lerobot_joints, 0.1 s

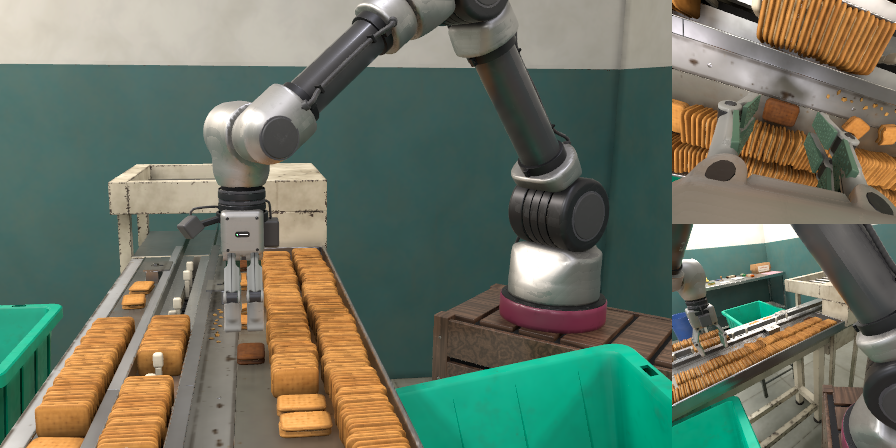R joints 19 29 99 0 51 26, 768 -333 68, 0 -1 -100, -70 -71 1, 70. Camera 1402 318 366, -78 -60 -19, -61 79 0
{"j1.pos": 19.3, "j2.pos": 29.3, "j3.pos": 99.4, "j4.pos": -0.5, "j5.pos": 51.2, "j6.pos": 25.9, "grip.pos": 62}

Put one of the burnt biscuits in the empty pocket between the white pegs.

{"j1.pos": 19.1, "j2.pos": 31.1, "j3.pos": 101.0, "j4.pos": -0.5, "j5.pos": 47.8, "j6.pos": 26.0, "grip.pos": 62}
